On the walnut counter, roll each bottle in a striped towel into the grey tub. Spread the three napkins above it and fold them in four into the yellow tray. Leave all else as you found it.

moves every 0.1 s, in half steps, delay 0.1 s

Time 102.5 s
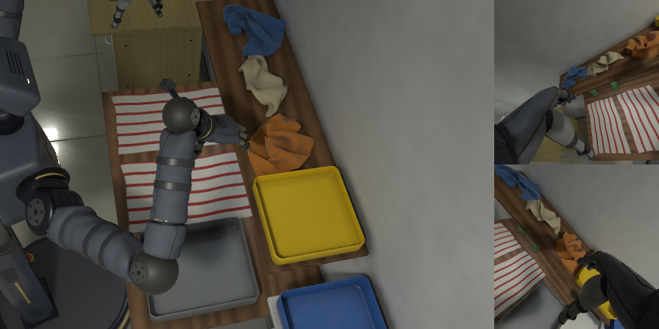C557 R518758424500600500586500550096t515488623i521606624m504606625r487607622l472604602e490753344 L464739505500600500414500449096t515512623i521394624m504394625r487393622l472396602e385724539

hold
B500500495
B500500481
R500500497 B500500462
B500500446
L503498492 B500500437
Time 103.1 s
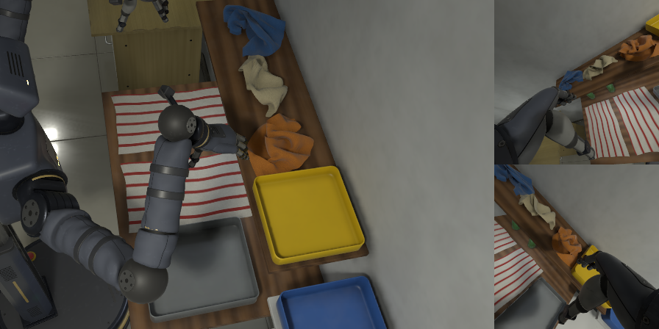C557 R517758412500600500591500542096t515488623i521606624m504606625r487607622l472604602e481754335 L471739497500600500409500458096t515512623i521394624m504394625r487393622l472396602e395724538

R500500493 B500500436
L500500497 B500500441
B500500452
R498498506 B500500467
R500498507 L498500506
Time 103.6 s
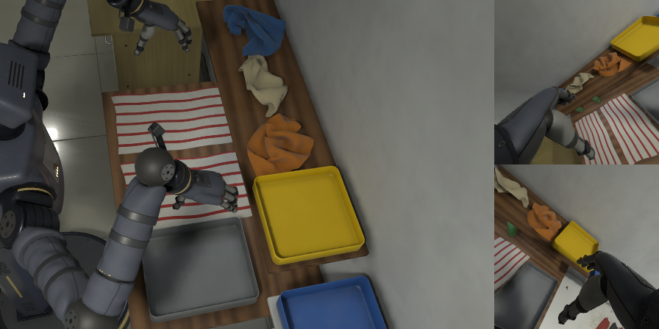C557 R511758385500600500597500524096t515488623i521606624m504606625r487607622l472604602e461754317 L483739478500600500403500476096t515512623i521394624m504394625r487393622l472396602e417723534

R501500508 L498500506
R501500506
hold
hold
R500500497
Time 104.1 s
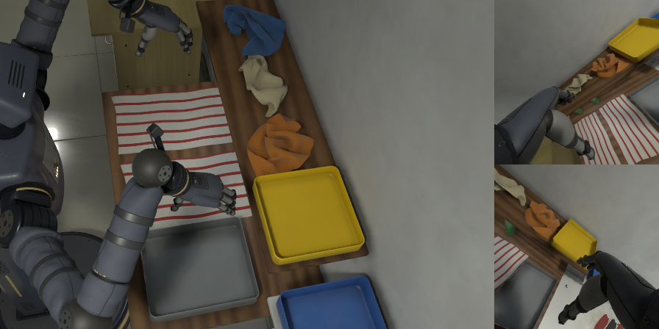C557 R511758386500600500597500523096t515488623i521606624m504606625r487607622l472604602e461753318 L483739479500600500403500476096t515512623i521394624m504394625r487393622l472396602e416724534

hold
hold
hold
L500506503
L500514503
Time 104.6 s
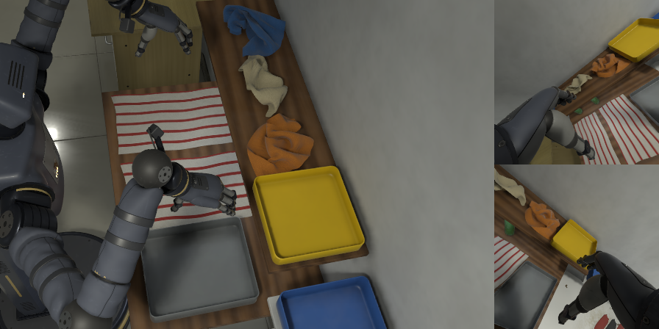C557 R512758386500600500597500523096t515488623i521606624m504606625r487607622l472604602e461753318 L483739479500600500403500476096t515512623i521394624m504394625r487393622l472396602e416724534

L501528506500500497500
L500542510501500496500
L502556514501500496500
L504568518502500494500
L503580520502500494500e491530536
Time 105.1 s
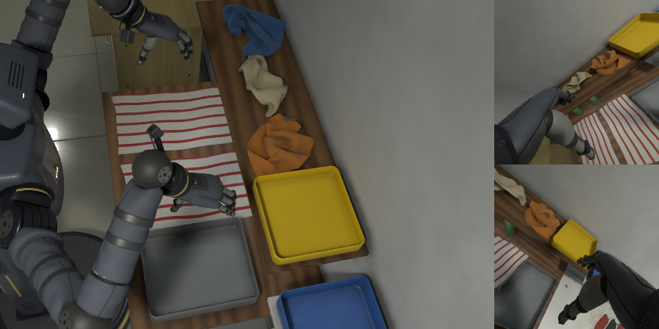C557 R511758386500600500597500523096t515488623i521606624m504606625r487607622l472604602e461753318 L484752481504600501403504477096t515512623i521394624m504394625r487393622l472396602e416729541

L503588520502500494500e489530534
L503588520502500494500
L503588520502500491500
L505590521502500491500
L505590521502500494500
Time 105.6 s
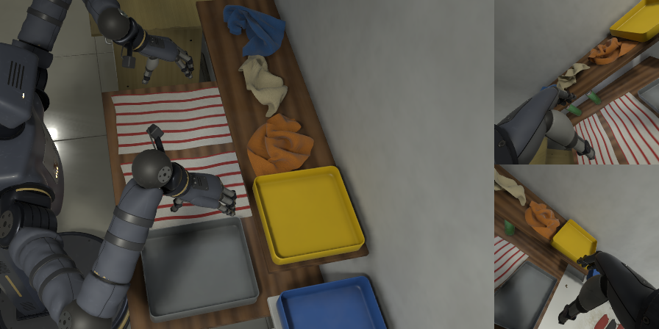C557 R511758386500600500597500523096t515488623i521606624m504606625r487607622l472604602e461753318 L485775487511599502403511477096t515512623i521394624m504394625r487393622l472396602e415739550

L505588521502500494500e501532523
L506584519504502491500
L508576513507506490500
L508572509510508490500
L512564507514512491500
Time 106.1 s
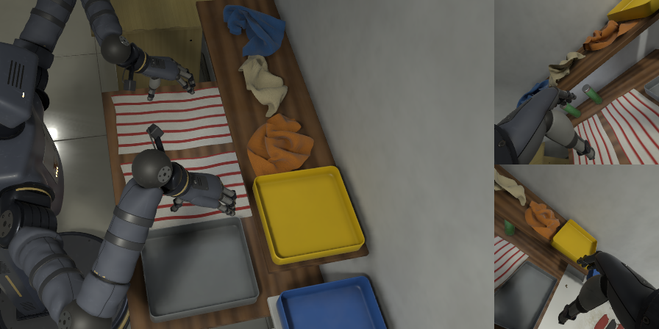C557 R511758386500600500597500523096t515488623i521606624m504606625r487607622l472604602e461753318 L487797491519598507404520481096t515512623i521394624m504394625r487393622l472396602e416748555

L515558503517514490500e519520501
L517552500518518489500e520516497
L517548497521520488500
L517546497522520487500
L518548499522520487500
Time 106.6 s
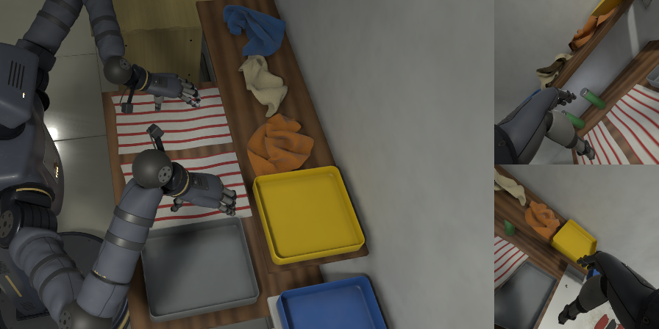C557 R511758386500600500597500523096t515488623i521606624m504606625r487607622l472604602e461753318 L492811492531593520405531501096t515512623i521394624m504394625r487393622l472396602e422753555

L518548499521522488500
L518548499523522489500
L518546499522520487500e526524495
L518546499522520487500
L520546497521522488500e520542503
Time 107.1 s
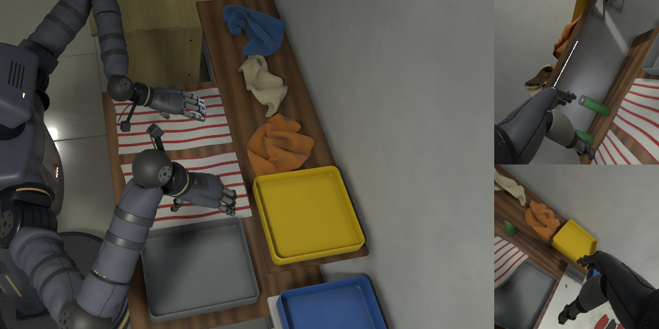C557 R511758386500600500597500523096t515488623i521606624m504606625r487607622l472604602e461754318 L497823492546583531412539527096t515512623i521394624m504394625r487393622l472396602e429760554

L518548499521522488500e514558511
L517548500521522488500e509564512
L517548500522520487500e508566509
L522548501524520488500e507558508
L527548500523520489500e505556504
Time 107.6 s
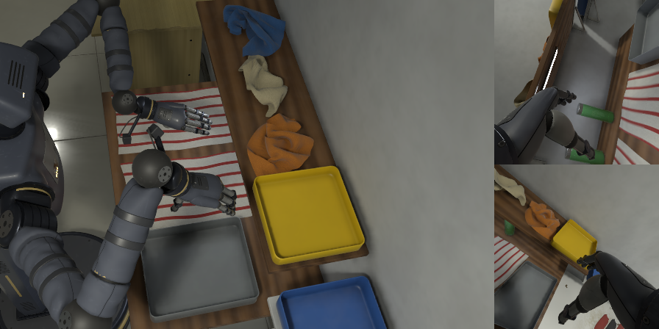C557 R511758386500600500597500523096t515488623i521606624m504606625r487607622l472604602e461753318 L503836491561571537423539551096t515512623i521394624m504394625r487393622l472396602e433776556

L535546503524520491500e506548499
L541546505526518492500e508542499
L548546508526516495500e516530492
L554546510526516495500e523524485
Re502504501 L560546510528516496500e521532485
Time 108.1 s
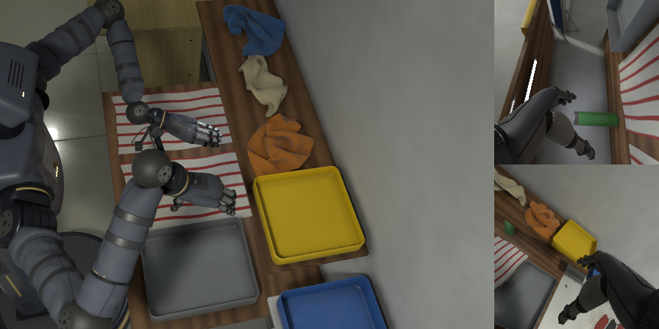C557 R511758386500600500597500523096t515488623i521606624m504606625r487607622l472604602e461754318 L515848493571557542436529571096t515512623i521394624m504394625r487393622l472396602e436786555

L563542512528514496500e521534481
L563544512528514496500e527526477
L562544514529514494500e533516472
L559542511528514496500e525528476
L554536510525512496500e516532482
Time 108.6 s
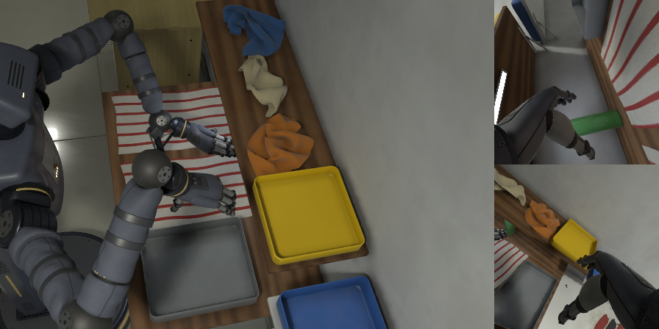C557 R511758386500600500597500523096t515488623i521606624m504606625r487607622l472604602e461754318 L531858496578543545445512583096t515512623i521394624m504394625r487393622l472396602e442791550

L543532509520510497500
L532524507514508498500
L522516504510504497500
L513510502506502499500
L506504502503502500500
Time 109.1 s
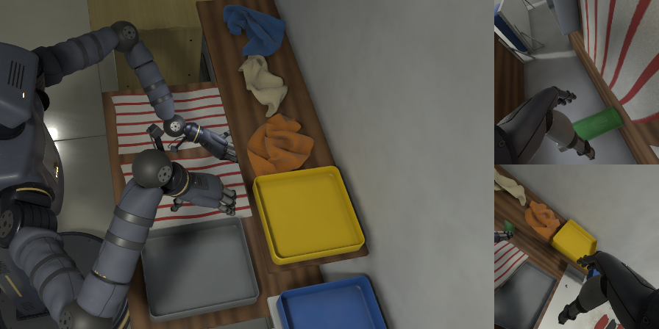C557 R511758386500600500597500523096t515488623i521606624m504606625r487607622l472604602e461754318 L541865498582535545452501587096t515512623i521394624m504394625r487393622l472396602e446798545

hold
hold
hold
L504500501
L511502506
L520506510
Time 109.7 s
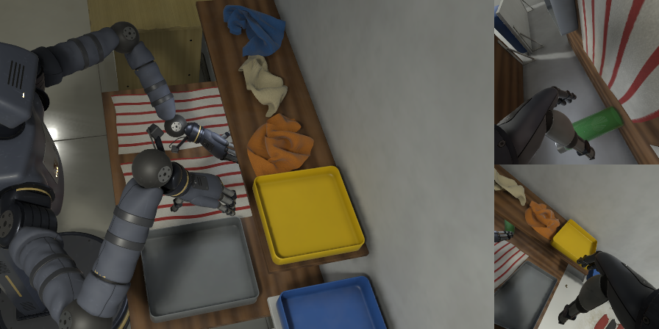C557 R511758386500600500597500523096t515488623i521606624m504606625r487607622l472604602e461754318 L542865499582534545452500588096t515512623i521394624m504394625r487393622l472396602e447798545

L529508514
L539510519e515506483
L542510521t500499500i500501500r500501500l500501500e516508482
L542508521m500501500
L539508519t500498501i500502501m500503500r500503500l500502501
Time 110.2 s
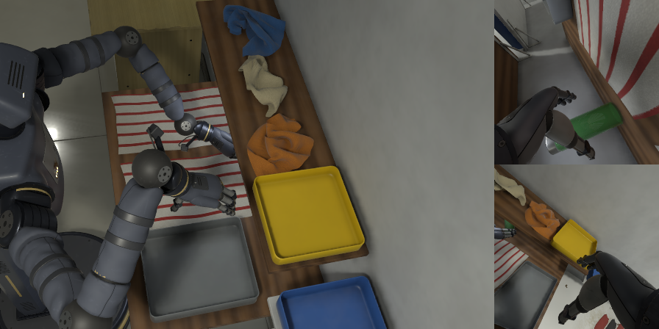C557 R512758386500600500597500523096t515488623i521606624m504606625r487607622l472604602e461754318 L551867503582534545452500588096t515511623i521395624m504394625r487394622l472397603e449800541

L534504518l500503502
L530502517t500496501i500504501m500504500r500504500l500501501
L528500516t500493502i500504501m500501500l500502501
L527500515t500488502i500506501m500501500r500505500l500503502
L522500514t500498500i500501500l500502501
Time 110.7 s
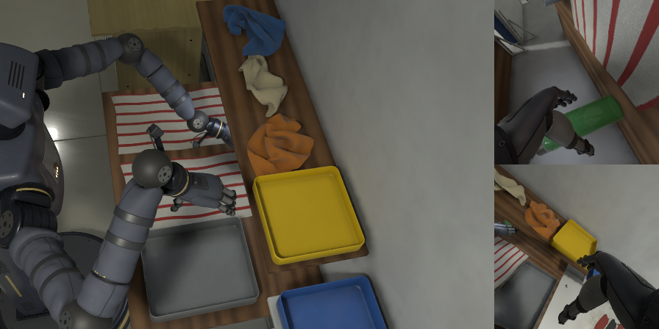C557 R511758386500600500597500523096t515488623i521606624m504606625r487607622l472604602e461754318 L559868507582534545452500588093t515507625i521400626m504398625r488398622l472399604e451803539

L517500510t500491501i500504501m500504500r500504500l500503502
L511500506t500503499i500501499r500503500l500499500
L506498502t500501499i500502499m500505500l500502501
Li500500499m500501500
Lt500488501i500505501m500505500
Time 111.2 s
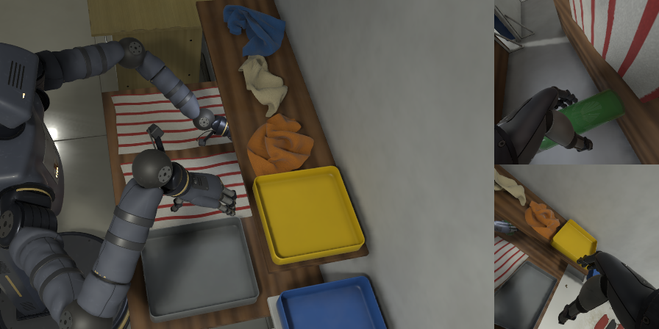C557 R511758386500600500597500523096t515488623i521606624m504606625r487607622l472604602e461754318 L563868510582534545452500588083t515501625i521404625m504403625r488404622l472402606e452805537

L500500500t500498500i500503500m500503500r500503500l500502501
Lt500497500i500503500m500502500l500503501
Lt500488500i500507500m500503500
Lt500499500i500501500m500502500
Lt500493500i500505500m500505500r500503500l500502501
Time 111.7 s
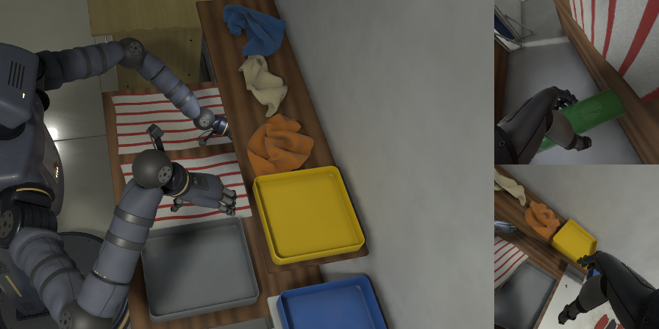C557 R511758386500600500597500523096t515488623i521606624m504606625r487607622l472604602e461754318 L563868510582534545452500588070t515493625i521410626m504406625r488407622l472406607e452805537

Lt500505499i500499500m500501500
Lt500496499i500503500m500502500r500504500l501503501
Lt500488499i500508500m500504500
Lt500486499m500505500r500502500l500502501
Lt500507500i500497500m500502500
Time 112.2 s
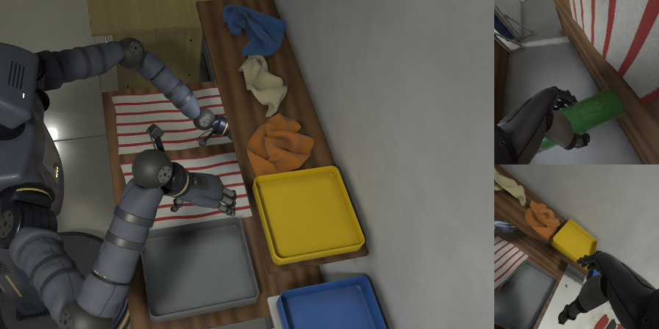C557 R511758386500600500597500523096t515488623i521606624m504606625r487607622l472604602e461754318 L563868510582534545452500588057t515486625i521417626m504412625r488411622l473409608e452805537

Lt500511499
Lt500511499i500495499
Lt500503500i500499500
Lt500499500
Li500501500
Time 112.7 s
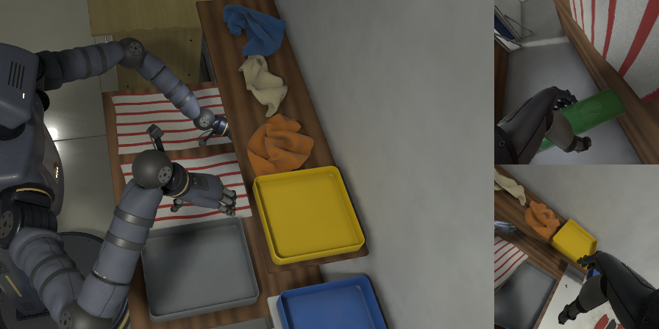C557 R511758386500600500597500523096t515488623i521606624m504606625r487607622l472604602e461754318 L563868510582534545452500588068t515496624i521412626m504413625r488412622l472410609e452805537

hold
Ll501500500
Lt500497500i500503500m500503500r500503500
Lt500493500m500502500
Lt500485500i500507500m500504500
Lt500499500i500501500m500501500l500505501
Lt500502500m500503500r500503500l499500500
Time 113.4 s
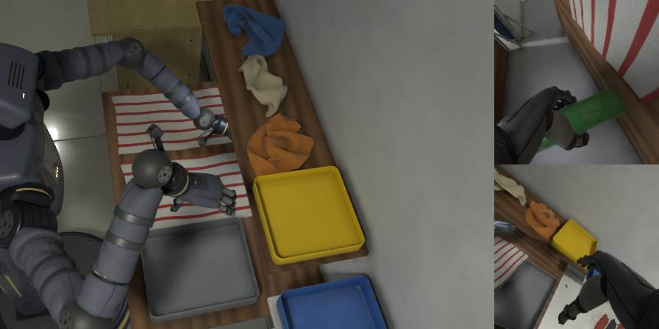C557 R511758386500600500597500523096t515488623i521606624m504606625r487607622l472604602e461754318 L563868510582534545452500588055t515487624i521417625m504416625r488415622l473411609e452805537

Lt500496500i500503500m500501500r500507500
Lt501489500i500506500m500502500r500502500l500499500
Lt501486499i500507500m500502500r500504500
Lt501486498i500508499m500503499
Lt501475495i500515498m500505499
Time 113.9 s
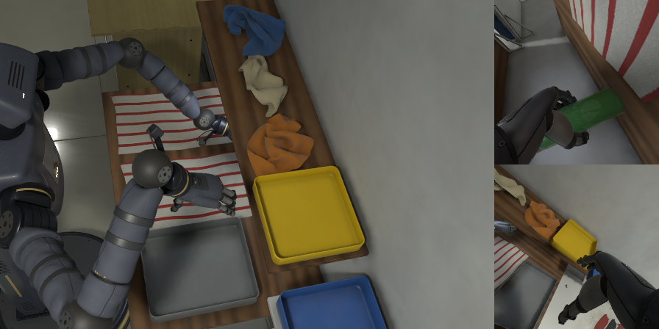C557 R511758386500600500597500523096t515488623i521606624m504606625r487607622l472604602e461754318 L563868510582534545452500588052t516485624i521417626m504419625r488420622l472410609e452805537

Lt502465491i500520497m500508499r500505499l500502501
Li500520497m500507499
Lt502464489i499523496m500510498
Lt502464489r500505500
Ll501502500
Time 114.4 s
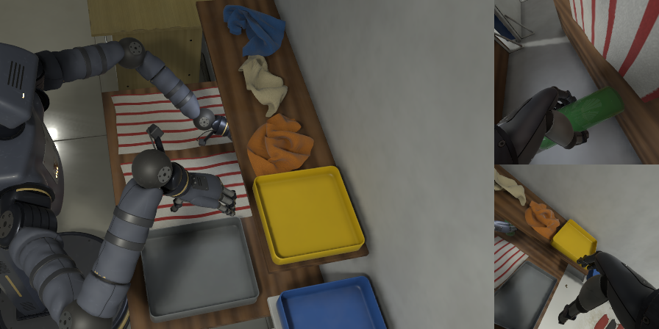C557 R511758386500600500597500523096t515488623i521606624m504606625r487607622l472604602e461754318 L563868510582534545452500588049t516483624i520418625m504420625r488421621l472411609e452805537

Li500524496
hold
Lt501465489l500502500
L499498502
L497494500
L497484500
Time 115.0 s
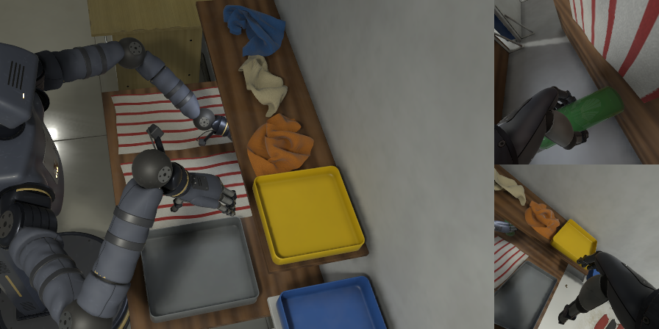C557 R511758386500600500597500523096t515488623i521606624m504606625r487607622l472604602e461754318 L563868510582535545452500588049t516483624i520418625m504420625r487421622l473414609e451805537

L494476498
L488468493e499466512
L477466488e497456515
L467462483
L457466478499498502500
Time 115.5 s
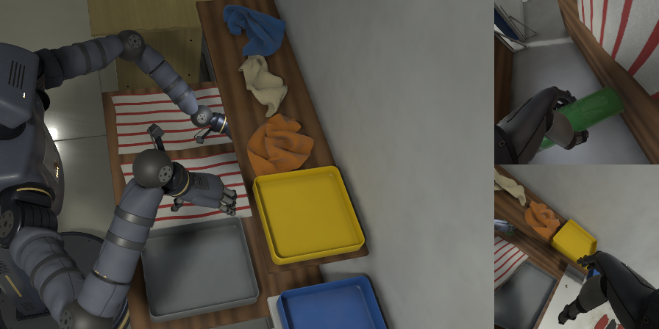C557 R512758386500600500597500523096t515488623i521606624m504606625r487607622l472604602e461754318 L559862508582534545452500588049t516483624i520418625m504420625r487421622l473415609e450796541

L450470473496496502500
L446476472493494502500
L447484471489492504500t500465489r501506499l499501500
L451488472485490507500e494478508
L459492472480488507500
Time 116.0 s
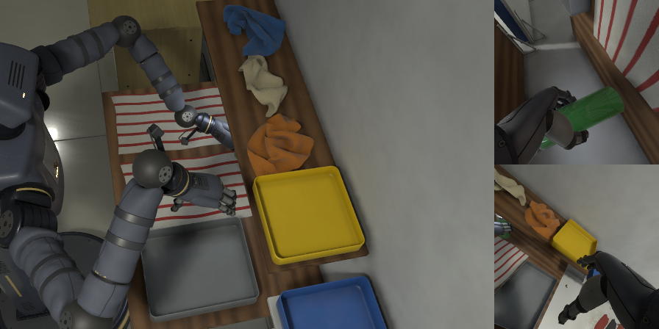C557 R512758386500600500597500523096t515488623i521606624m504606625r487607622l472604602e461754318 L547856502580538546448503586049t516483624i520418625m504420625r488421622l473415609e448791545

L463496475476486509500
L467498478473484510500
L470498480473484510500
L470500480474484511500
L470500480474484511500l501501500
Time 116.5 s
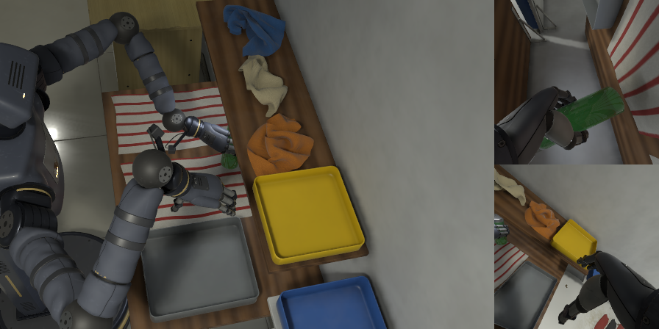C557 R512758386500600500597500523096t515488623i521606624m504606625r487607622l472604602e461754318 L537856495570555546437517576049t516483624i521418625m504420625r488421622l472415609e446789546

L468500479473484510500e500498500
L468500479473482510500e500500500
L470500480473482510500
L469500482473484510500
L469500482473484510500
